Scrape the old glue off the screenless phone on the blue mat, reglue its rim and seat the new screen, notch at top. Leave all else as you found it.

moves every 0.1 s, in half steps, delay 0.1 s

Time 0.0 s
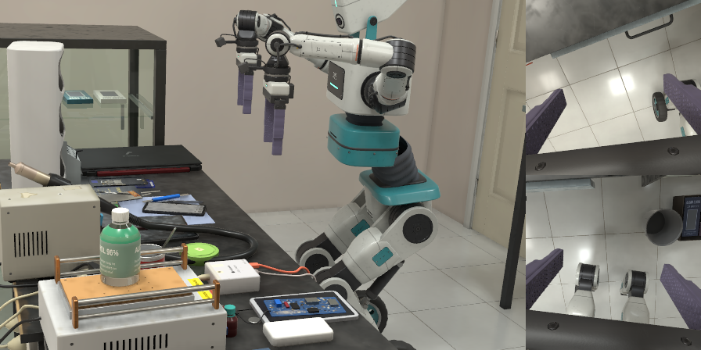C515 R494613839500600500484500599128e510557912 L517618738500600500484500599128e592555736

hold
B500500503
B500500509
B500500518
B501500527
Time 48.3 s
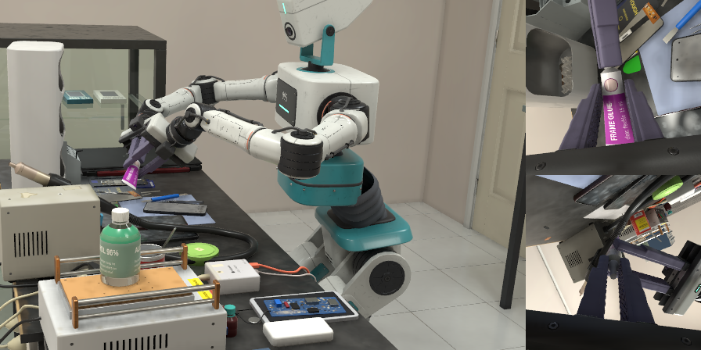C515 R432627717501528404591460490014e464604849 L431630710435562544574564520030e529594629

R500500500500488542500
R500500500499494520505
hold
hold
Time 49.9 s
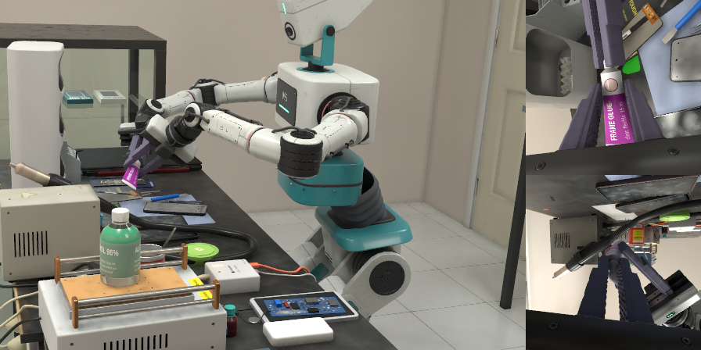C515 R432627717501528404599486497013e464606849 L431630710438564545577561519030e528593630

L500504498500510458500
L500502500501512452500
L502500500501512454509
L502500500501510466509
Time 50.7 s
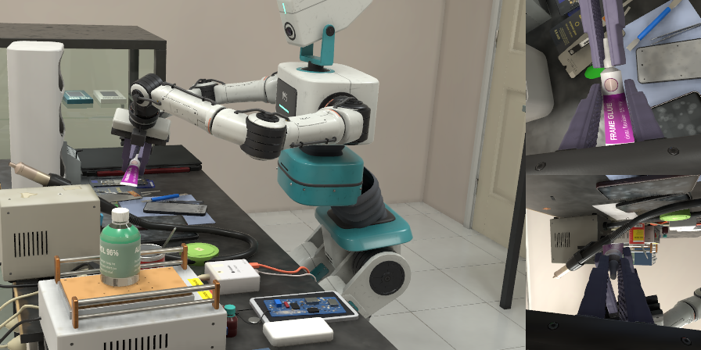C515 R432626717501528404599485497013e464606849 L431630710479584551598520507030e510588641

hold
hold
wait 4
R500500500500496514500
R500500500499490532500
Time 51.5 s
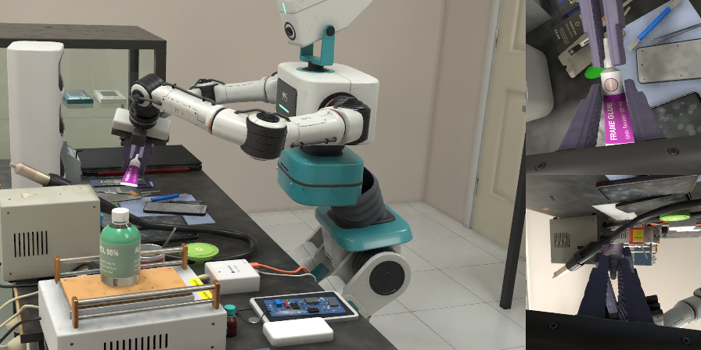C515 R432626717501528404599487497013e464606849 L431630710479584551598520508030e510588641

R500500500498482558500
R500500500499476581500
R500500500499474591500
R500500500498472597500e507524497
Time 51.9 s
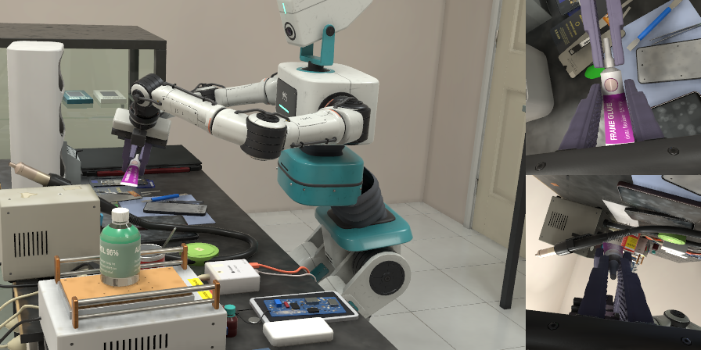C515 R432626717501528404596528510013e465610848 L431630710479584551598520508030e510588641

R500500500496472598500
R500500500498472597500
R502500500498472597500
R500500500498472599500e505520495
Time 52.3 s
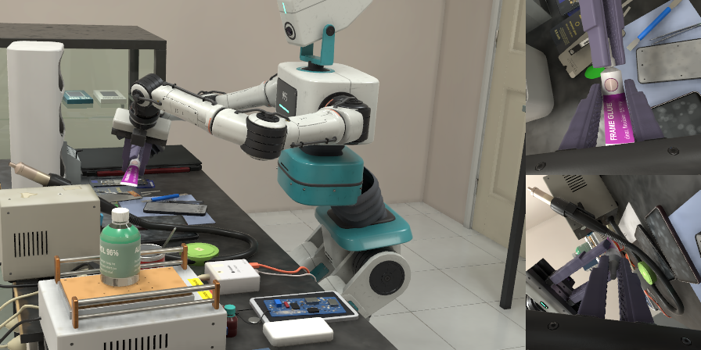C515 R432626717501528404539588526013e467617847 L431630710479584551598520507030e510588641

R500500500498470599500
R500498500498470597500
R500500500498472597500
R500500500498472599500e507516495
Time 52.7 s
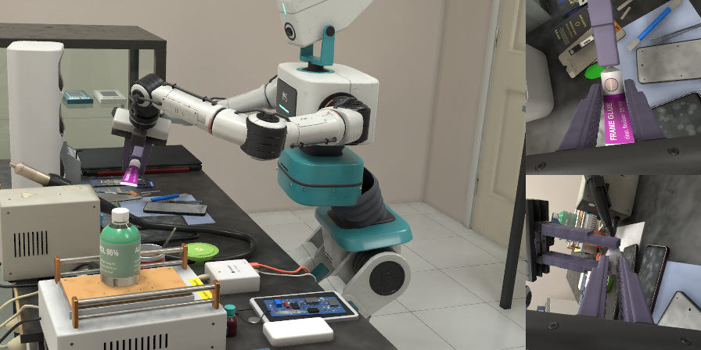C515 R432626717502528404462589525013e468622845 L431630710479584551598520508030e510588641

R500500500498472599500
R502500500498472599500
R502500500498472597500e505514495
R500500500498470597500
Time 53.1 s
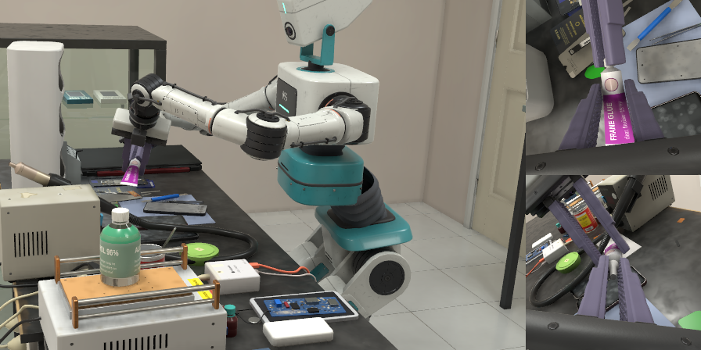C515 R432626717501528404412546512013e469625844 L431630710479584551598520508030e510588641

R500498498498470599500
R500498498496472598500e505512495
R502500500496472596500
R500500500498472597500
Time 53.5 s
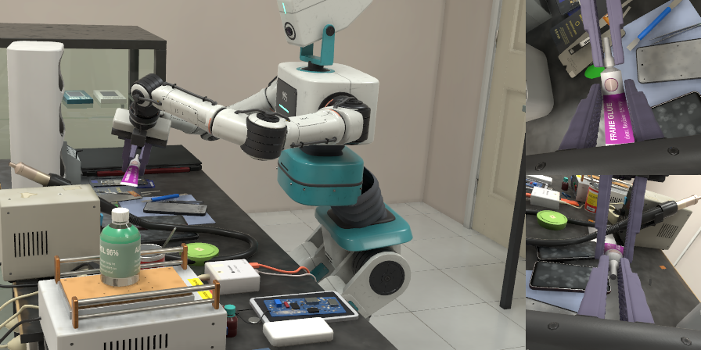C515 R432626717501528404404473491013e470628843 L431630710479584551598520508030e510588641

R500500500498470599500
R500500500498470599500
R500500500498472599500e503508496
R502500500498472597500
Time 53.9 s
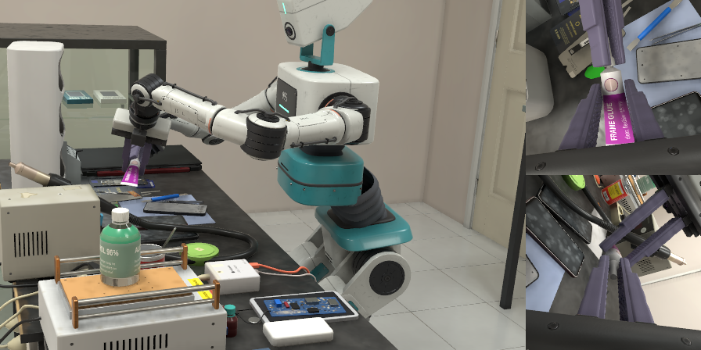C515 R432626717501528404461412474013e471631841 L431630710479584551598520508030e510588641

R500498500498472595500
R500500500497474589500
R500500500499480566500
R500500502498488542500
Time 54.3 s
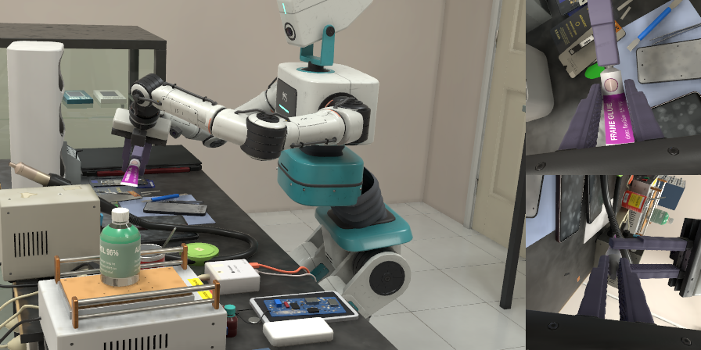C515 R432626717501528404531409474013e472633839 L431630710479584551598520508030e510588641

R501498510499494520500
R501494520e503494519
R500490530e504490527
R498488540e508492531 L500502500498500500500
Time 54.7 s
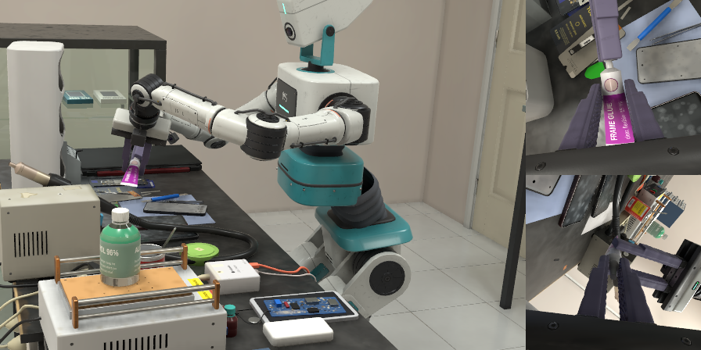C515 R432625720501528404544414476013e473632843 L431630710479584551598520508030e510588641

R498488554e514494540 L498504498492504503500e497488504
R498488568e519492549 L499506496483508506500
R499486581 L497512495466512509500
R500484585500498500500 L497522495447518515500
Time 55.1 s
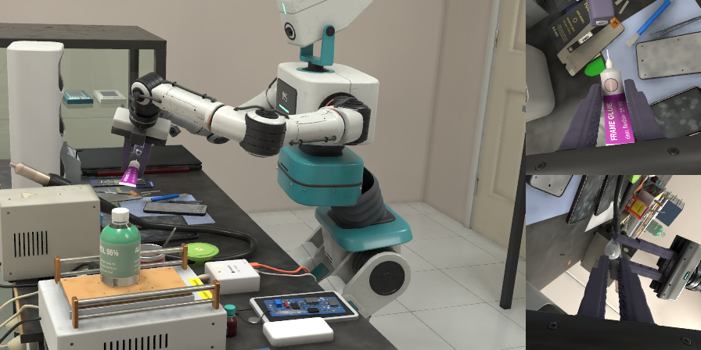C515 R431623734501528404544414475013e477630853 L431631709479588543597523501030e508585643

R498484583 L496524497435524519500
R500486573 L496524499430526520500e463456549
R501490553 L495524503431526518500e461456557
R499494532 L499526508435524517500e461466563
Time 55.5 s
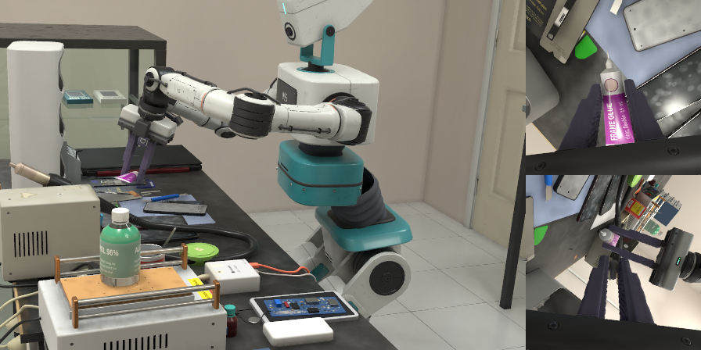C515 R431619751501528404545414476013e483628863 L430637709469595502591530470030e500576654

R498498514 L503528508449518515500e468482554
L507530509468512512500
L511532508483506504500
R500500500 L513534506494502501500
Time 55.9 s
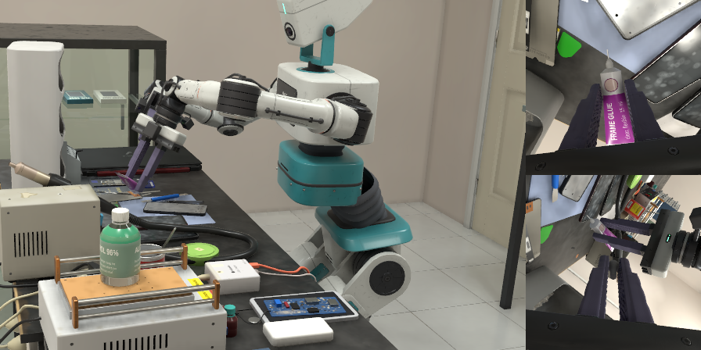C515 R431619753502528404545414476013e483628864 L431643711458587475583525450030e495574663

L511530506
L510522503
L506512503
hold
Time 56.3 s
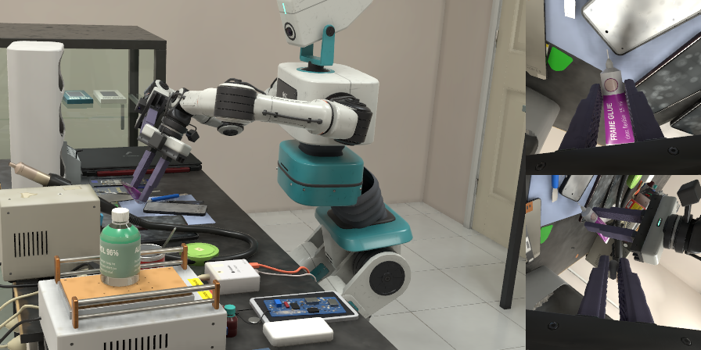C515 R431619754502528404545414476013e483628864 L433649712458587474583525449030e494576663

hold
hold
L500502500500500500508
L500506498
L500510498
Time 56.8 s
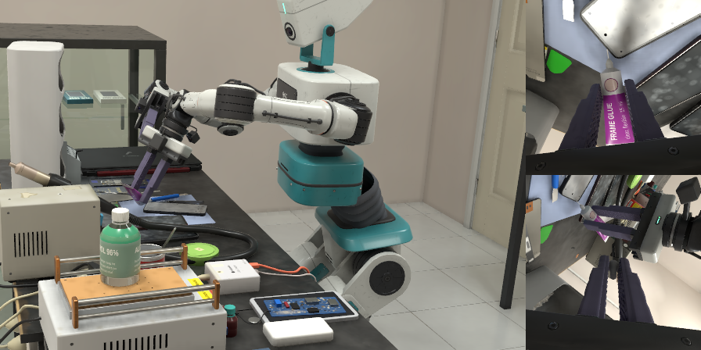C515 R431619754502528404545414476013e483628864 L433649712458587474583525449030e494577663

L499506494
L499500490
L502498488
L499500490
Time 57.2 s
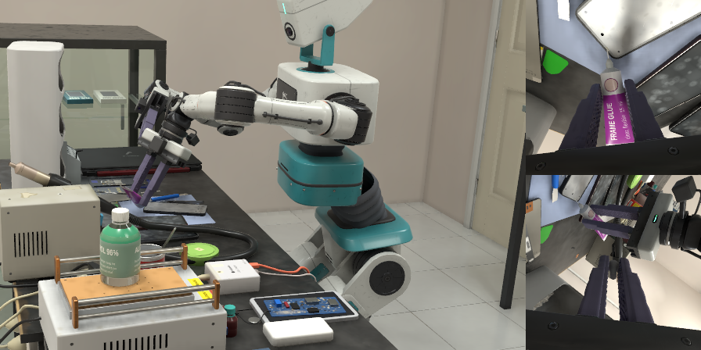C515 R431619754502528404545414476013e483628864 L433650710458587474583525449030e495577662

L499500490
L500500488
L504500488
L507500491
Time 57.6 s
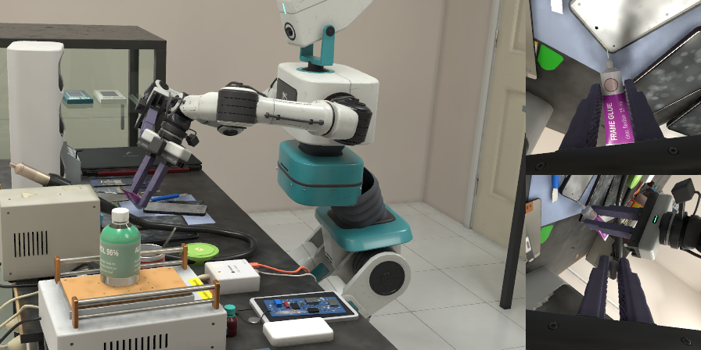C515 R431619754502528404545414476013e483628864 L433650708458587474583525449030e496577660

L509500495
L508500497
L510500499
L512500500
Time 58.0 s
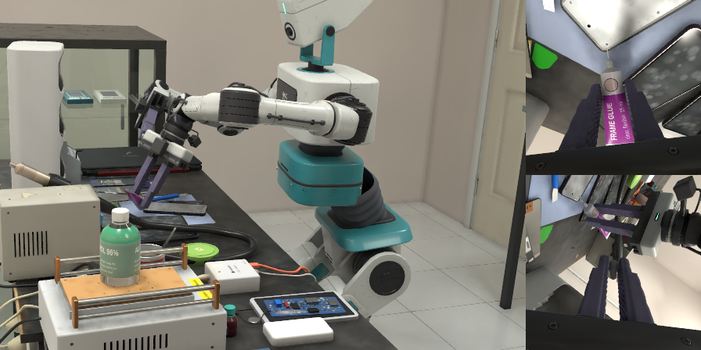C515 R431619754502528404545414476013e483628864 L435650707458587474583525449030e497577658

L512500500
L510500499
L512500502
L512500502
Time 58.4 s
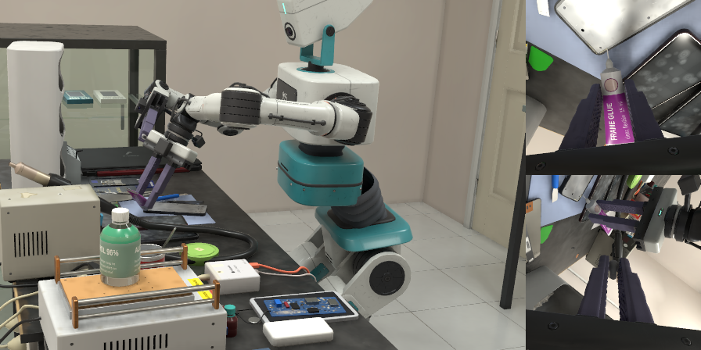C515 R431619754502528404545414476013e483628864 L438650707458587474583525449030e497577657

L510498499
L510500499
L512500500
L512500500
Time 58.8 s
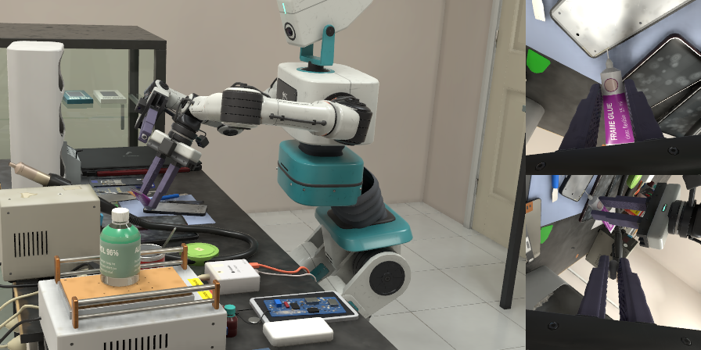C515 R431619754502528404545414476013e483628864 L440650707458587474583525449030e498577657

L510500499e502492500
L510500499
L512500500
L512500500
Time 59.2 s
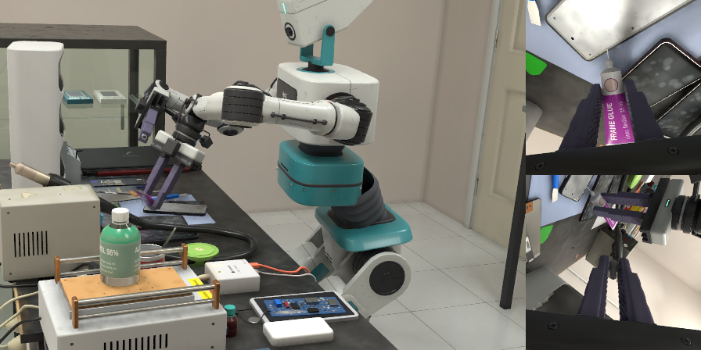C515 R431619754502528404545414476013e483628864 L443650707458587474583525449030e499576656

L510500499
L510500499
L512500500
L512500502
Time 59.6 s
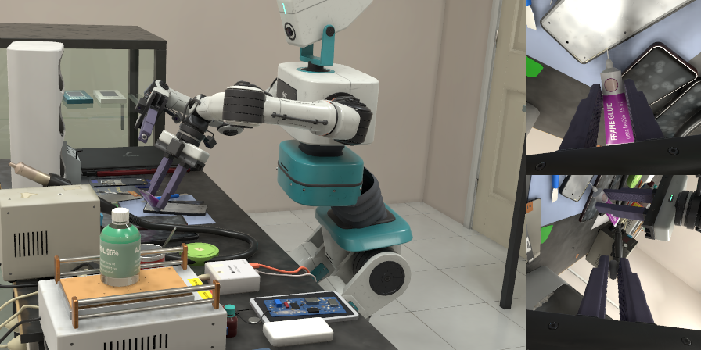C515 R431619754502528404545414476013e483628864 L445651707458587474583525449030e499576655

L510500501
L512500500
L512500500
L510498499
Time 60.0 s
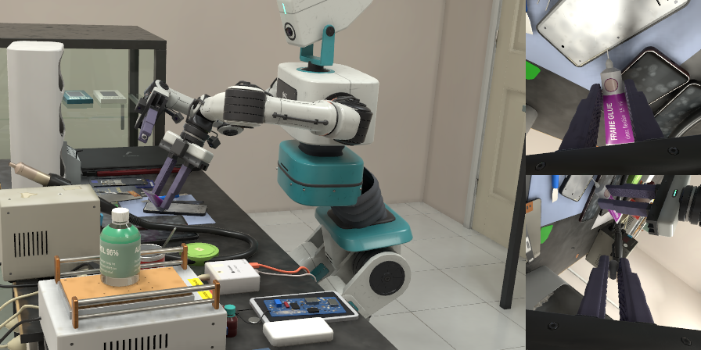C515 R431619754502528404545414476013e483628864 L448651707458587474583525449030e500576655

L510500499
L512500500
L512500500
L510500499
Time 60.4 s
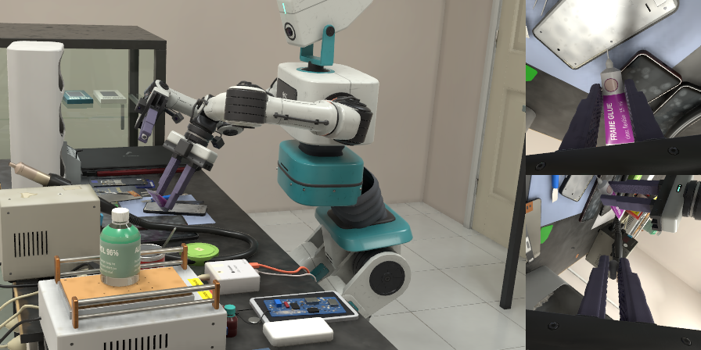C515 R431619754502528404545414476013e483628864 L450650707458587474583525449030e500576654

L512500500
L512500500
L510500501
L510500501
